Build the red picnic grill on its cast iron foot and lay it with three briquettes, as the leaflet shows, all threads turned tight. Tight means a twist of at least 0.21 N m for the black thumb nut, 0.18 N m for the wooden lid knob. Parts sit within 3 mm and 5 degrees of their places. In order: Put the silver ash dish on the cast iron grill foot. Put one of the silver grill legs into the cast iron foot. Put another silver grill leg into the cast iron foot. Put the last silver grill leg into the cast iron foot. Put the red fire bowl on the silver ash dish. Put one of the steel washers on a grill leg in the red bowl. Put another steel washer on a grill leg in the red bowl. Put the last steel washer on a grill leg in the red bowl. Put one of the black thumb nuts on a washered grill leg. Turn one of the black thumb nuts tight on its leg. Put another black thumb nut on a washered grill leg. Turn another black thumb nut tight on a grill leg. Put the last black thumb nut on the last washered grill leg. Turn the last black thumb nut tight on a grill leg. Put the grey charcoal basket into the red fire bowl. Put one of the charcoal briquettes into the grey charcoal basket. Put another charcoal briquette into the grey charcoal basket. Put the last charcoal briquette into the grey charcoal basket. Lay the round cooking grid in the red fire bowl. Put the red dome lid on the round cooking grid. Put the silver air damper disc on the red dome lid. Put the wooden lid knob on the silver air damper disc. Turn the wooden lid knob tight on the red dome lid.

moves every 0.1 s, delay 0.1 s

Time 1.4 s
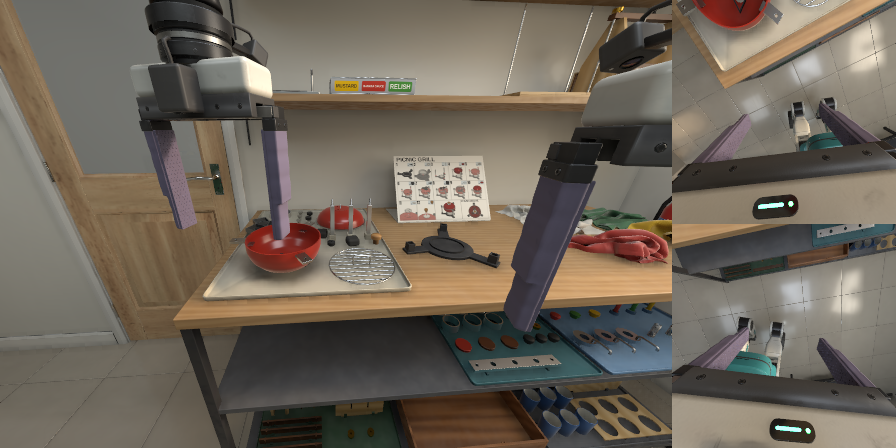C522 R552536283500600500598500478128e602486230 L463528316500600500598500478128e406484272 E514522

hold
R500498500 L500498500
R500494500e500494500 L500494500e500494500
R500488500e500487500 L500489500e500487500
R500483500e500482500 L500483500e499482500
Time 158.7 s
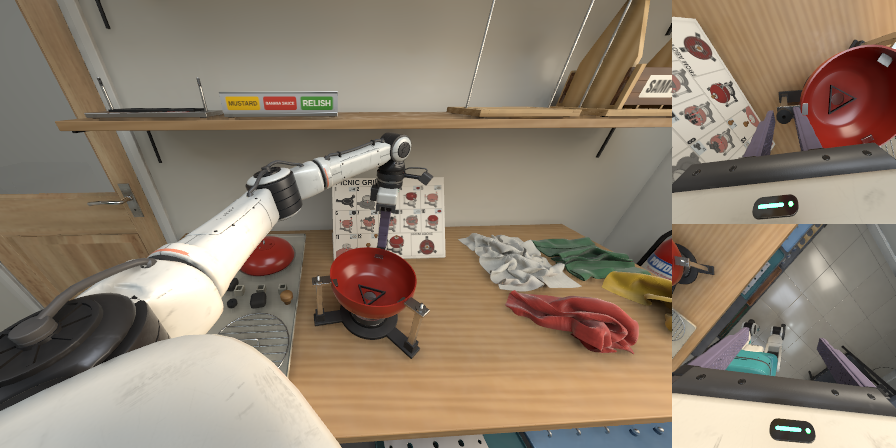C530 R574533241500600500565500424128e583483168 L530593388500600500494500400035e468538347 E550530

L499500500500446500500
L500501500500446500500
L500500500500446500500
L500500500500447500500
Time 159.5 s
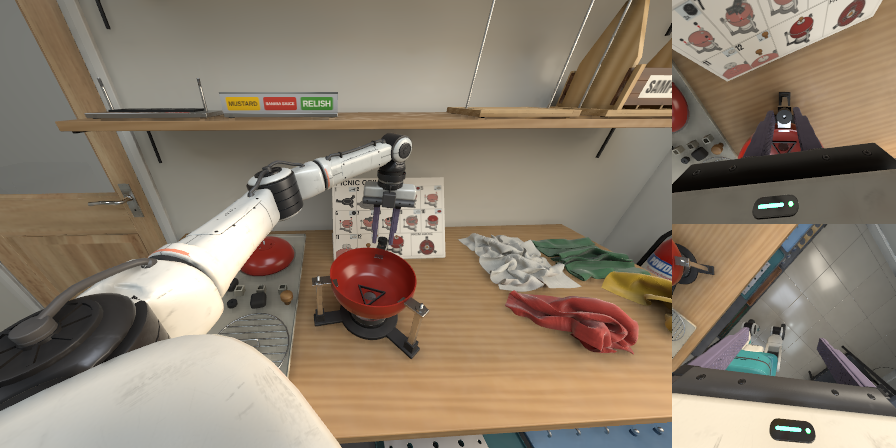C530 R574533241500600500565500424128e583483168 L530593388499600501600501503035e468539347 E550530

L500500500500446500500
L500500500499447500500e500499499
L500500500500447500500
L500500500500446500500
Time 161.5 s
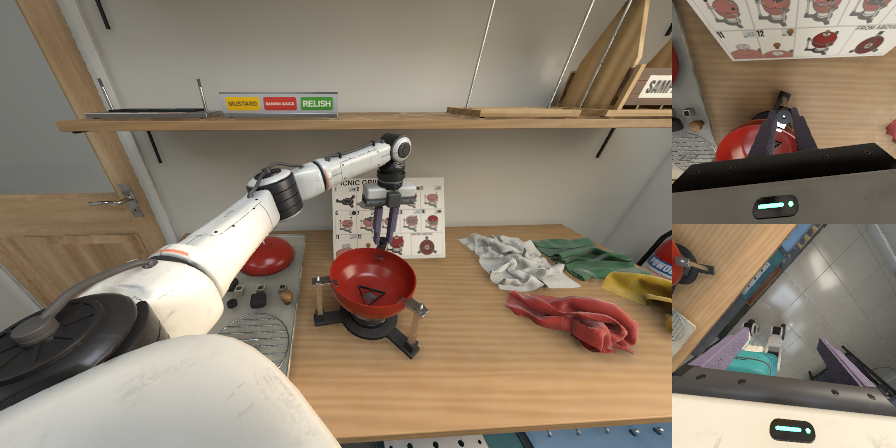C530 R574533241500600500565500424128e584484168 L530593388500600500600500496027e468540347 E550530

L500500500500554501500
L499500500500554501500
L499500500500554500500
L499500500500554500500
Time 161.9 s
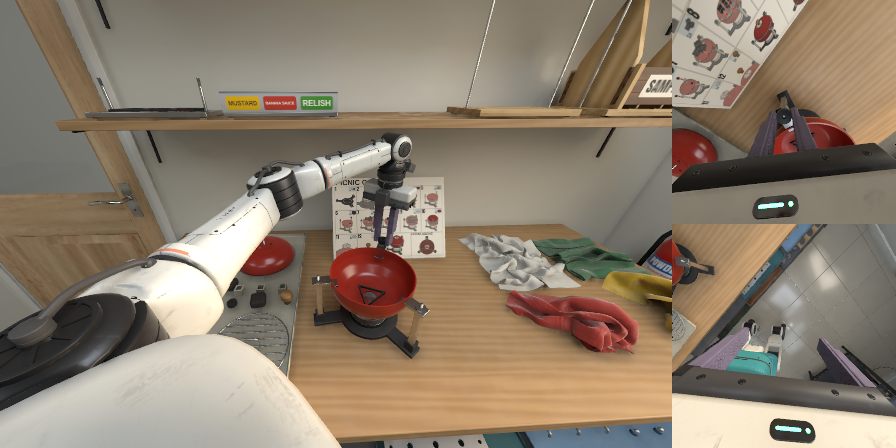C530 R574533241500600500565500424128e583483168 L530593388500600500556500417027e468539347 E550530

L500500500500553500500e501496500
L500500500501553500500
L500500500501554500500
L500500501500554500500
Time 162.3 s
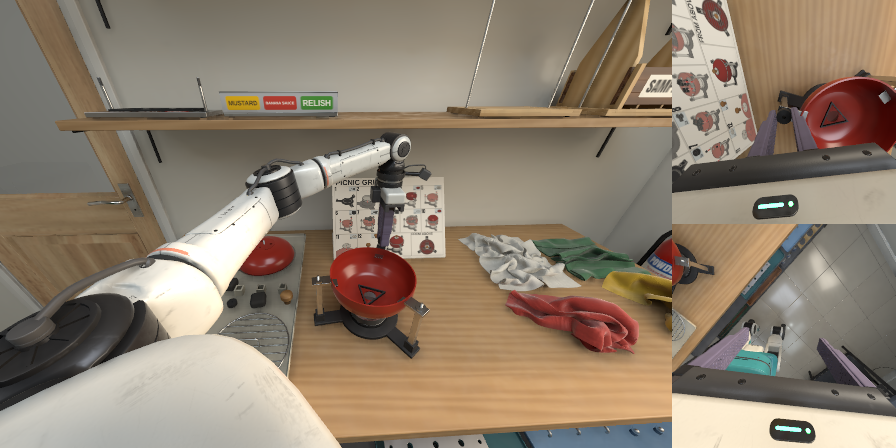C530 R574533241500600500565500424128e583483168 L530593388500600500487500401027e468538347 E550530

L500500501500554500500
L500500500501554500500e498498500
L500500500501554500500
L500500500501551500510
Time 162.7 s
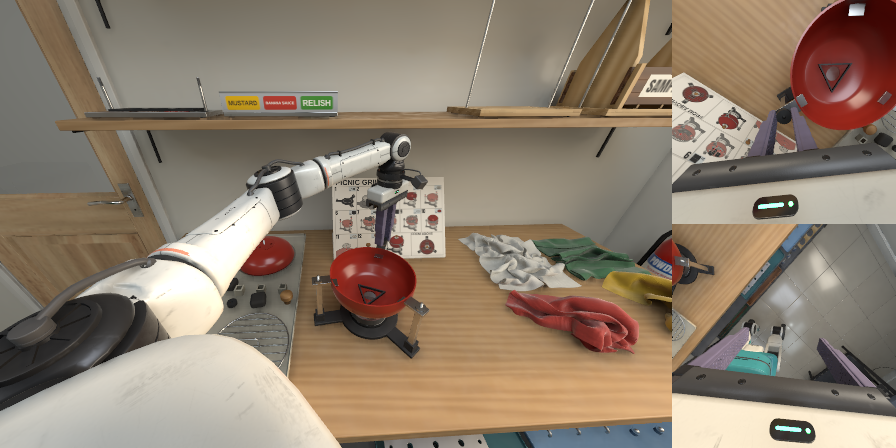C530 R574533241500600500565500424128e583483168 L530593388500600500418500443027e468538347 E550530

L500500501500540500508
L500500501500527500500
L500500500500514500500
hold
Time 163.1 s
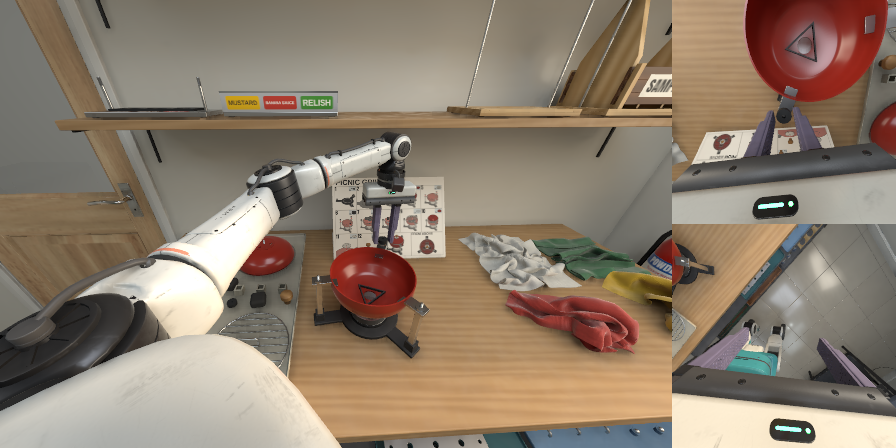C530 R574533241500600500565500424128e583483168 L530593388500600500400500493037e469538347 E550530

hold
hold
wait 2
L500500500500491500500
L500500500500479500500e499497500
